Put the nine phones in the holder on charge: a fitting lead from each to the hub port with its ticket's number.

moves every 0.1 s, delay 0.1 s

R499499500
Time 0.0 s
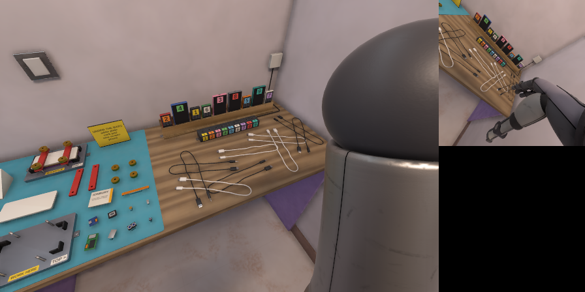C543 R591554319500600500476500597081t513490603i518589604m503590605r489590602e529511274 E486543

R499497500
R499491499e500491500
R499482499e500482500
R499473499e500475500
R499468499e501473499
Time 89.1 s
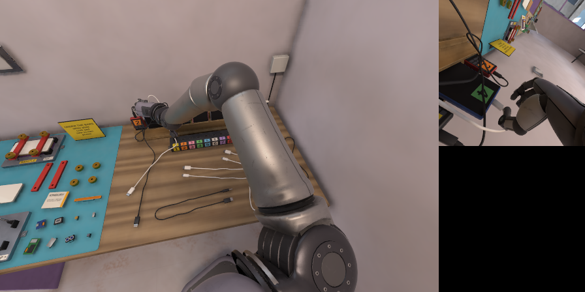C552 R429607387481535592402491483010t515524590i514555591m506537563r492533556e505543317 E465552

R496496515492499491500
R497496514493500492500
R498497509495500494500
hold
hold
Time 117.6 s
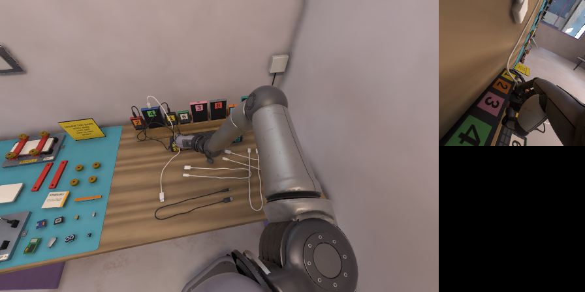C552 R458643375472544585404491473004t511527590i518548593m506538553r491536547e525559325 E465552

Rt503495501i497508499m499499508r501498506
Ri498508500m500499506r500499506
Rt501497500i498507500
hold
hold
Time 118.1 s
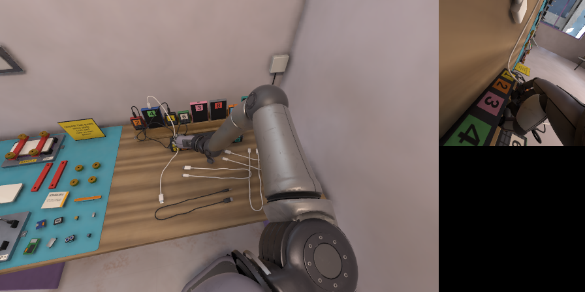C552 R458643374472544585404491473013t514521591i514557591m505536562r492534555e525559325 E465552

R499495499500500499500t500501500
R499489499501500496500
R498482499501500494500
R498479499501501493500
R499482498501501494500i500500501
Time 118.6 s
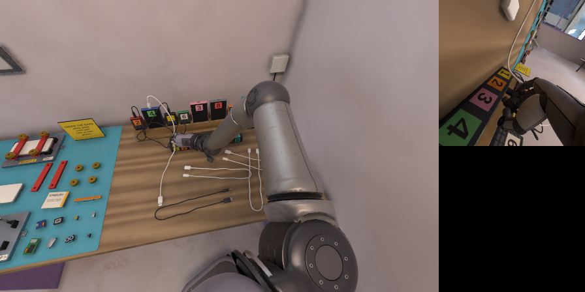C552 R458639374474545585404496473013t515522591i514559591m505536562r492534555e525554324 E465552

Ri500498500
R500496499
hold
Rt500504500i501495500
hold
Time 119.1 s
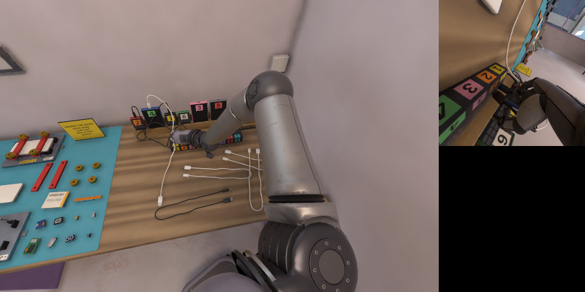C552 R458636374477545586403500474012t515522591i514557591m505536562r492534555e524551323 E465552

Ri501495500
Rt500502500i500495500
Ri500495500
Rt500502500i500495500
Rt500502500i501495500
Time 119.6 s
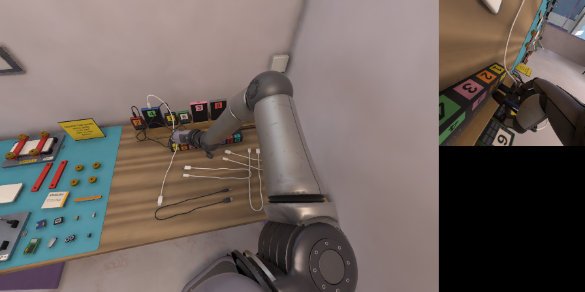C552 R458636374477545586403500474004t515527591i515550592m505536562r492534555e524551323 E465552

Rt500503500i501495500
Rt500504500i501495500
Rt500504499i501495499
Rt500505500i501495499
Rt500504500
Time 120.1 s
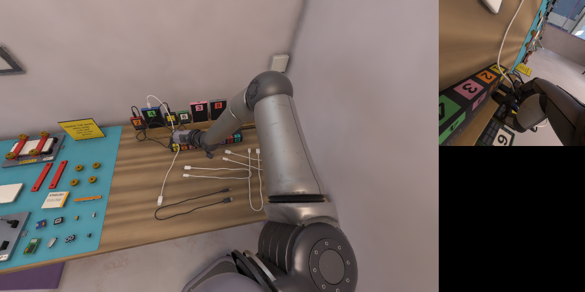C552 R458636374477545586403500474000t515531591i517542592m505536562r492534555e524551323 E465552

Rt500505500i500497499
Rt500505499
Rt500506499
Rt500506499
Rt501507498
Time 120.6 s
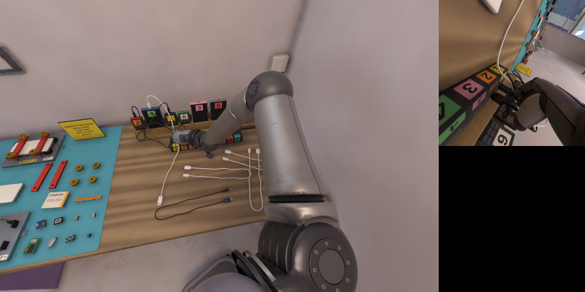C552 R458636374477545586403500474000t514534592i516542593m505536562r492534555e524551323 E465552

Rt501504497i500497497
Rt502506496i501494495m500500499r500500499
Rt502508495i502491494m500500497r500500497
R499500500t502509495i502491494
R498502503m500500497r500500498
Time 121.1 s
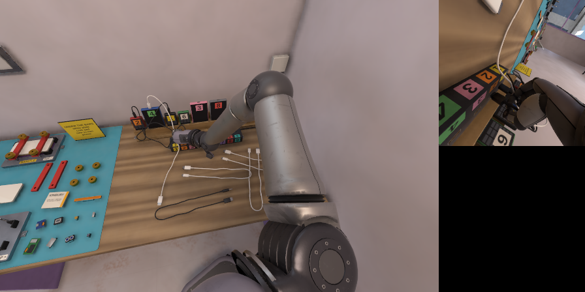C552 R458636374477545586403500474000t514535591i516542592m506536560r492534553e524551323 E465552

R498504504m500500497r500500498
R499505503r500500498
R501505501m500500497r500500498
R501505501r500500498
R502506501m500500498r500500498
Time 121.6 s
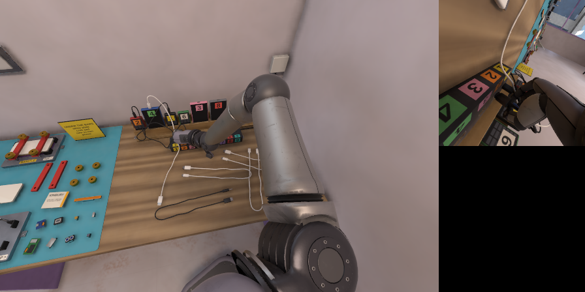C552 R458638376477545586403500474000t514535591i516542592m506537556r492534550e523553324 E465552

R501506501m500500498r500501498
R501506501r500501498
R501505501m500501498
R501505500r500501499
hold
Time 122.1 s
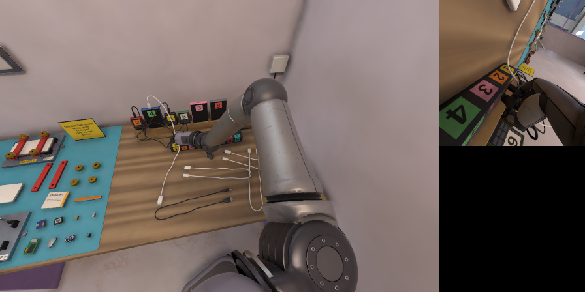C552 R459641377477545586403500474000t514535591i516542592m506537553r492535547e523555324 E465552

hold
Rt502508496i502492495
Rt502507496
Rt501505497i501494496m500500501
Rt501506497r500500501
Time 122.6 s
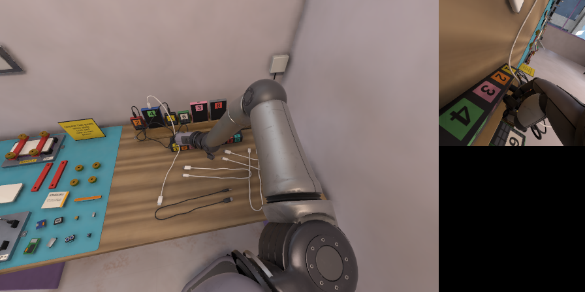C552 R459641377477545586403500474000t514535591i516542592m506538552r492536547e523556325 E465552

Ri502493495
Rt502507496
Rt502508496i502492495r500500499
Rt502508495
Rt502509495i502491494
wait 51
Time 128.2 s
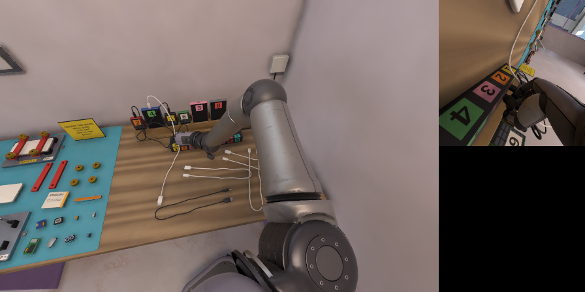C552 R459641377477545586403500474000t514535591i516542592m506538553r492536547e523556325 E465552

hold
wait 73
R499499500t502512493i502489492e504503501
Ri503488491e504503501
R499499500t501506496i501495495m500500502r500500502
R499499500t500493499i499508499m500500504r500498505
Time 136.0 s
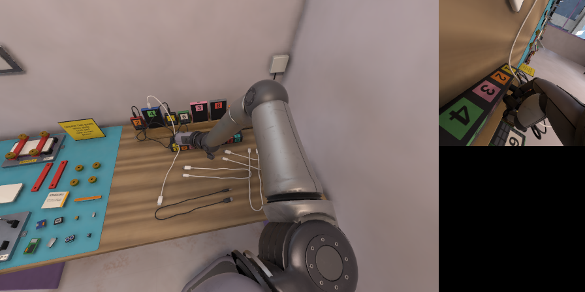C552 R459641377477545586403500474000t514535591i516542592m506538553r492536547e524556325 E465552

Rt500485500i498517500m500498507r500498507
R499499500t500484501i498519500m499499508r500498506
Ri498518501m499500506r500500504
Rt500495499i498517501m500500502
Rt500498499i498515501m500500501
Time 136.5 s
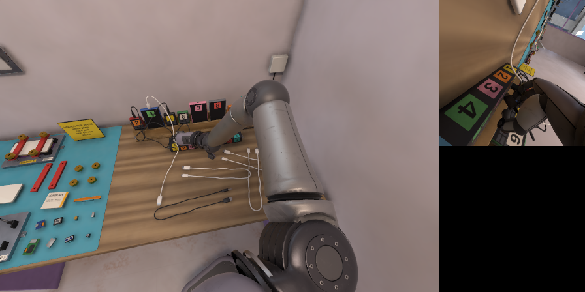C552 R459641377477546586404500474015t514519591i515555589m505537562r492534555e524556325 E465552

Ri497515502
Ri497515502
Ri497515503
R493496497i497516503
R494495495
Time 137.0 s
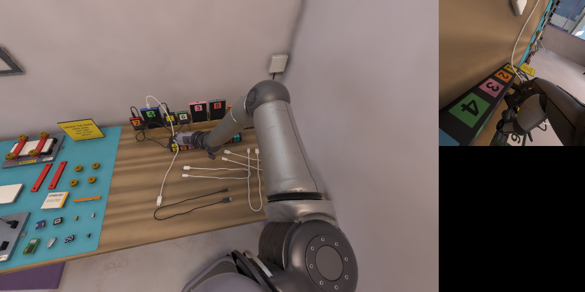C552 R460641377476546586404500473017t514518590i514559590m505536563r492534556e524556325 E465552

R495494493i497516502
R495494493
Ri499508501
Ri499506501
R498498499i499504502
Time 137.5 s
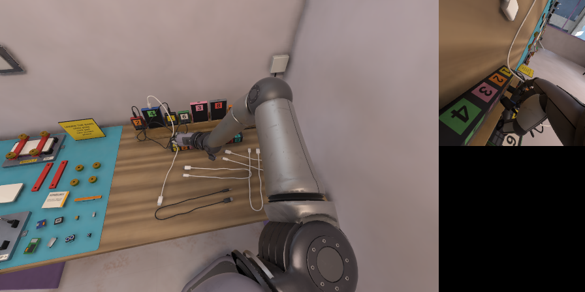C552 R460640375477546586404500474022t514518590i513568592m505536563r492534556e525554324 E465552

Ri499502502
Ri500500501
Ri500499501
Ri500499500
Ri500498500
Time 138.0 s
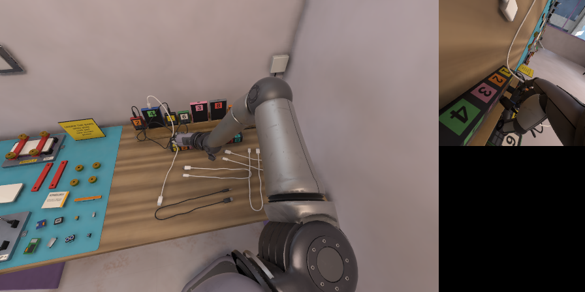C552 R460640375477545586404500474021t514518590i513566593m505536563r492534556e525554324 E465552

Ri500498500
R498499501i500497499
Rt501503500i501494499
Ri501494499
Ri501495499
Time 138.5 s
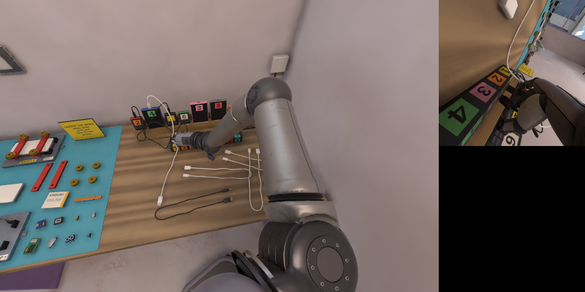C552 R459640375477545586403500474016t514520590i514559592m505536563r492534556e525554324 E465552

Rt500502500i501495500
Rt500502500i501495500
Rt500502500i500495500
Rt500503500i500495500
Rt500503500i500495500
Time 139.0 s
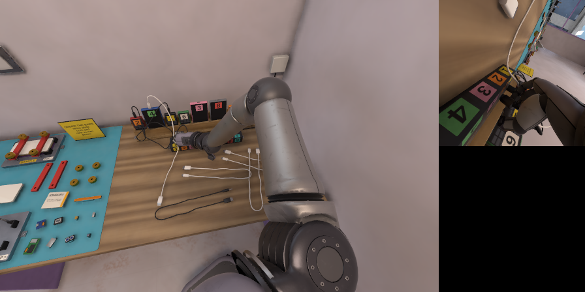C552 R459640375477545586403500474009t514523590i515552592m505536563r492534556e525554324 E465552

Rt500503500i501495500
Rt500503500i501495500
Rt500503500i501495500
Rt500503500i500495500
Rt500504500i500495499
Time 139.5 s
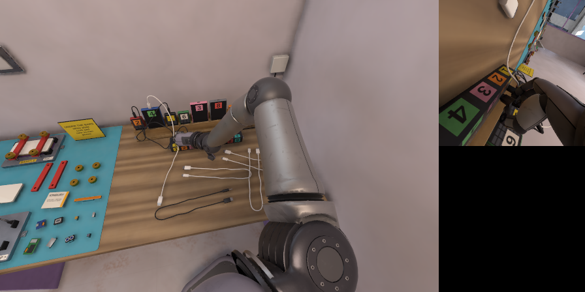C552 R459640375477545586403500474001t515527591i516545592m505536562r492534556e525554324 E465552

Rt500504500i501495499
Rt500505500i501495499
Rt500505500
R499498500t500505500
R497498500t500505499i500498498
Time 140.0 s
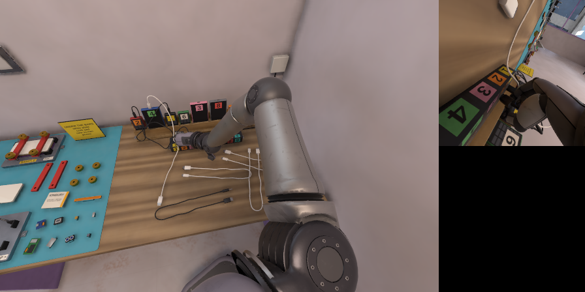C552 R459640375477545586403500474000t514532592i517541592m505536562r492534556e525554324 E465552

R496498501t500506499
R496499501t500506499
R497499500t501506498
Rt501507498
Rt501506496i501495496m500500499r500500499
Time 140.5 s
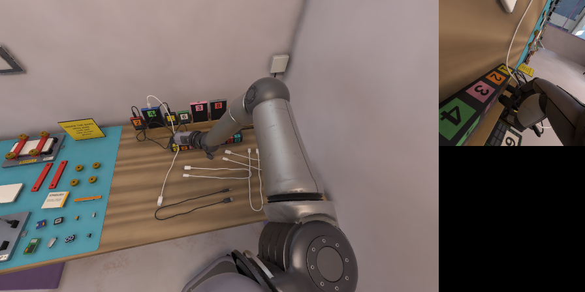C552 R458640376477545586403500474000t514535592i516543592m505536563r492534556e524555324 E465552

Rt502511493i502490493m500500497r500500497
Rt503514490i503486490
Rm500500497r500500498
Rm500500497r500500498
Rr500500498
Rt503512492i503489492
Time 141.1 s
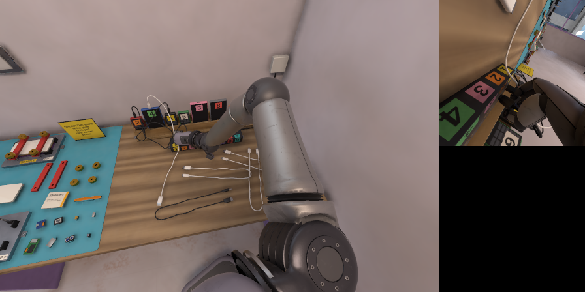C552 R458640376477545586403500474000t514536591i516543592m505537558r492534551e524554324 E465552

Rt501501497i500499496m500500502r500500501
Rt501490499i499511499m500499503r500500504
Rt500485500i498515500m500499503r500500504
Rt500487501m500500502r500500503
Ri498512502m500500502
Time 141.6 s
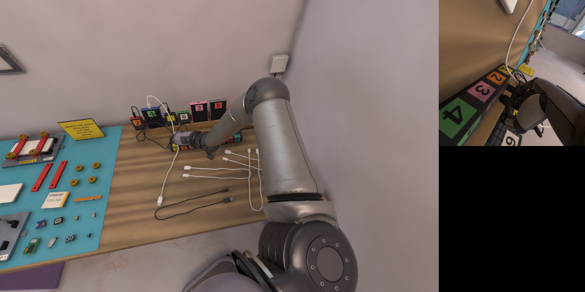C552 R458640376477545586403500474008t514523591i515551590m505536561r492534555e524555324 E465552

Ri498512502m500501501
Ri498512502m500501501
Ri498510502
R498500502500500500500
R499500501499500502500i499506502
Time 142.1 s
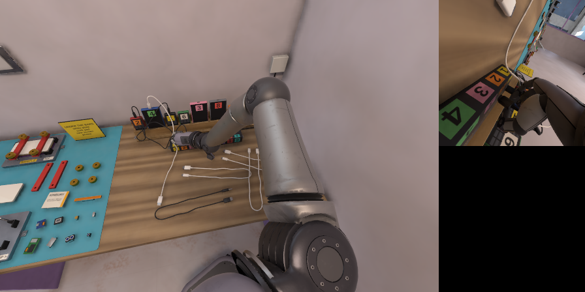C552 R458640376476545586404500473015t514521591i514560591m505537562r492534556e524554325 E465552

R501501499499500506500
R502502497498501509500i499504502
R503503496497501510500
R503502496498500509500i500501501
R501501496499500505500i500498500
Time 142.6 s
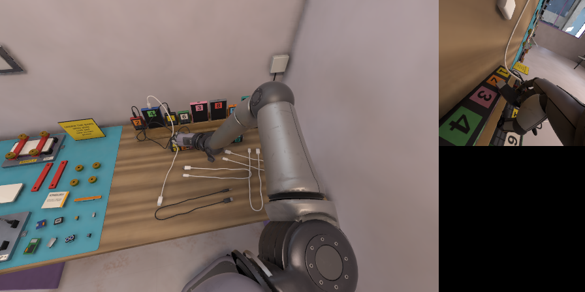C552 R460641374471545584404488474018t514520591i513564593m505537562r492534556e528558325 E465552

Ri501496499
Ri501496499
hold
Ri500498500
hold
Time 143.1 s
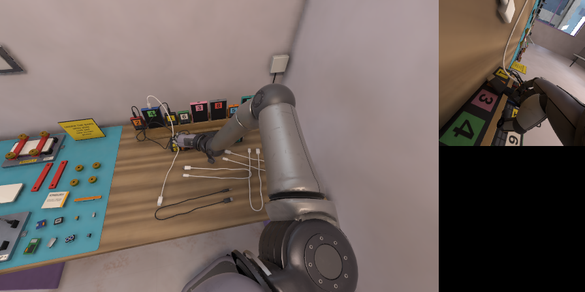C552 R460641374470545584404486474015t514520591i514559592m505537562r492534556e529559325 E465552

hold
R501499499
hold
hold
hold
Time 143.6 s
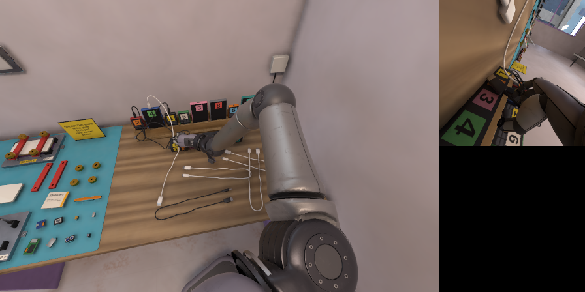C552 R460641374470545584404486474015t514520591i514558592m505537562r492534556e529559325 E465552

hold
R504500492494500500500i500501500
R508501486489499500500
R511503481486499500500
R510506479486499499500
R506509482487499499500
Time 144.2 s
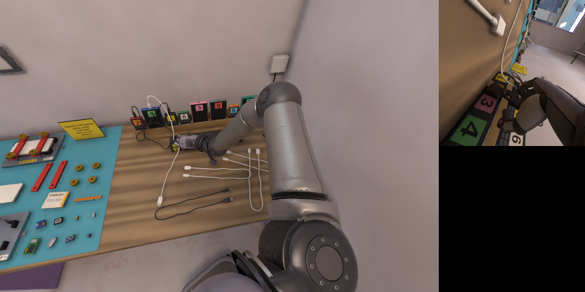C552 R463642369470555578405483475015t514520591i514559592m505537562r492534556e533556325 E465552

R502512487489499499500
R499513492
R498513496497500500500t501499500
R498509499
hold
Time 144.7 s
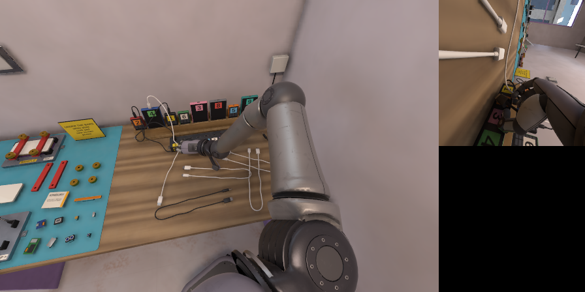C552 R464647365470564571405481476015t514520591i514559592m505537562r492534556e533558325 E465552

hold
hold
hold
R502500498496499499500
R504501497493498498500
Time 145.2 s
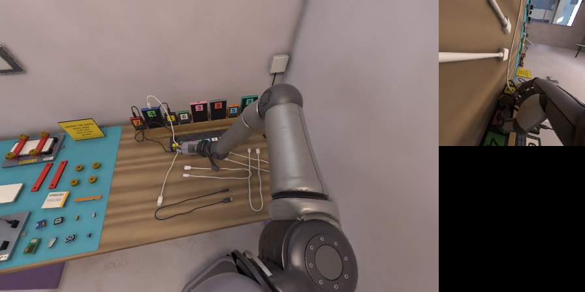C552 R463648365470564570405481476016t514520591i514559592m505537562r492534556e533558325 E465552

R505502496492499498500
R503504495493499498500
R501503496
hold
hold
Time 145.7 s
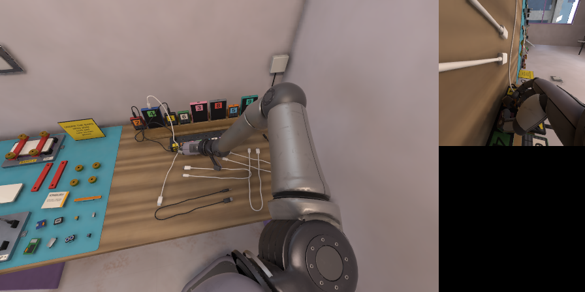C552 R465650363470572563405481476016t514520591i514559592m505537562r492534556e534558325 E465552

hold
R498501499
R497502498t500504500i500495500
Rt501505500i501495500
Ri500499500
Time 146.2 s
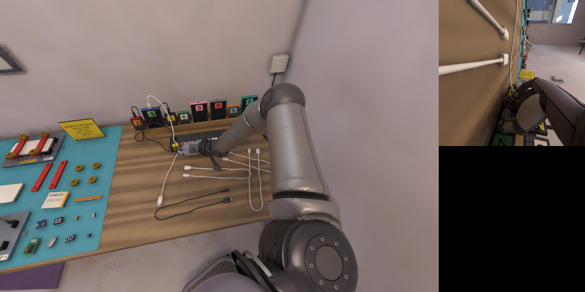C552 R464650363470572563405481476014t514521591i514558592m505537562r492534556e533558325 E465552

R499500499t500500499i500499499
Rt500503498i501493497m500500499r500500499
Rt500509496i502488495m500500497r500500497
R500499499t501513495i503485493e504502500
R500496496t502512495m500500497r500500498
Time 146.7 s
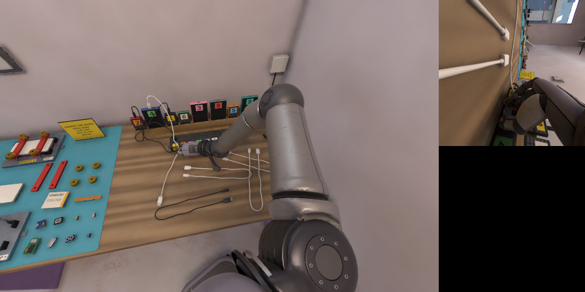C552 R464651363470572563405481476007t514525589i515552590m505537561r492534554e533558325 E465552

R502492493t502507498i501493498m500500497r500500498
R502485489t501502500i500497500r500500498
R502481486t501502500i500497501m500500497r500500498
R501485488t500503500i500497500r500500498
Rt500501503i500500503m500500506r500500505
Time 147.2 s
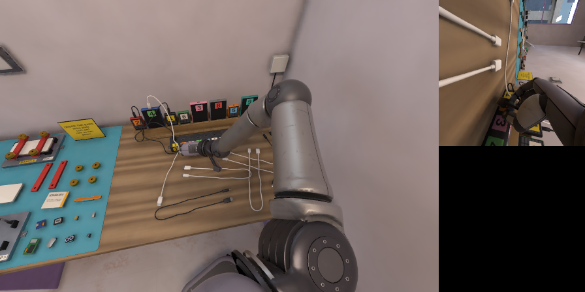C552 R465646359470572563405481476000t515534587i516543588m505537556r492534551e537554324 E465552

Rt500502503i500499503
Rt500502502i500498502
Rt500504500i500496499
Rt500505499i500495498
R501500498500498499500t500505499
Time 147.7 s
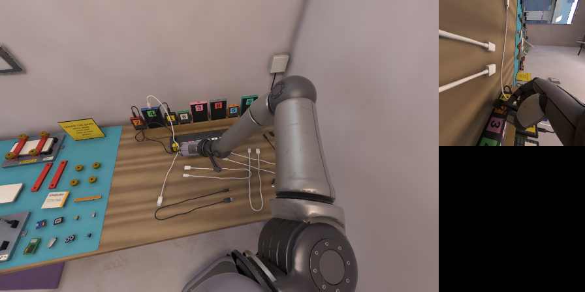C552 R465645359470572563405481476000t514534591i516543592m505537562r492534556e537553324 E465552

R505502493500492497500t501506499i501496498
R510505489500486494500t501502499i500498499
R515507486500481492500t502507495i502493495m500500499r500500499
R519508486501479491500t502511492i502489492m500500497r500500497
R522507488502477491500
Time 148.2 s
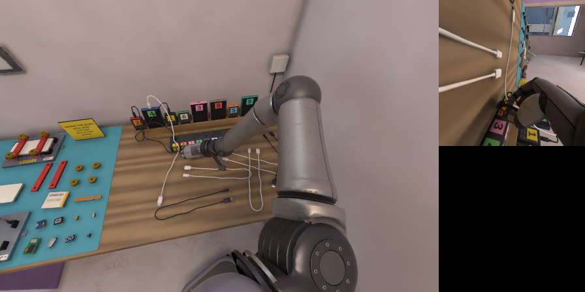C552 R468647355465574557409487460000t514535591i516543592m505537562r492534555e540552323 E465552

R524506490502477491500t502510494i502490494m500500497r500500498
R525504495502478492500i502491494m500500497r500500498
R523502498503481494500t502509495r500500498
R516501500502487496500i502492495m500500497r500500498
Rr500500498
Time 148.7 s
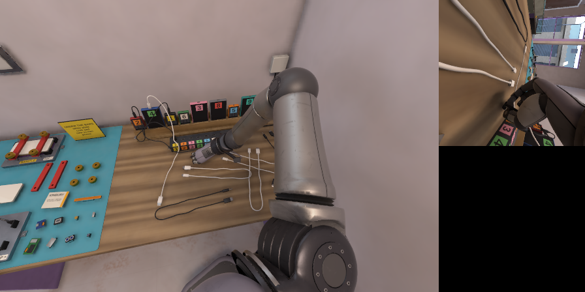C552 R479649352456576547426499433000t514536591i516543592m506537557r492534551e534548323 E465552

Rm500500498r500500498
Rt502508495m500500498r500500498
Rm500500498r500501498
R500499499m500501498
Rr500501499
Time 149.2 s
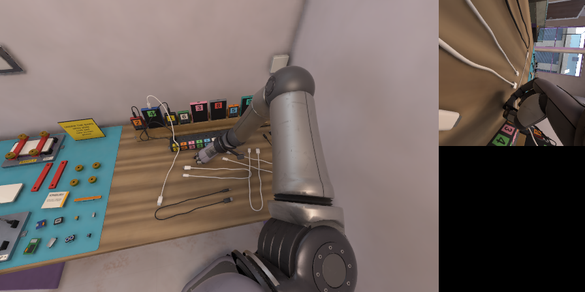C552 R480649352456577546428500431000t514535591i516543592m506537553r492535548e533548323 E465552

Rr500501499
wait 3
R500500499
R501501499t502508496i502493496
R501502499t501501498i500500498m500500502r500500501
R501501499t500488500i498513500m500499504r500499504
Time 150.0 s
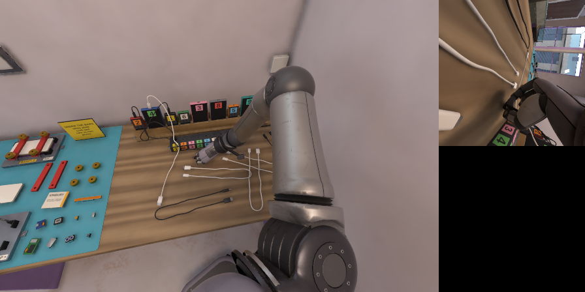C552 R480650352456577546428500431000t514535591i516543592m506538553r492536547e533548323 E465552

Rt500480500i498521500m500498507r500500506
Rt499480500i497519500m500499507r500499505
Rr500499504
Rm500501503
Ri500502500
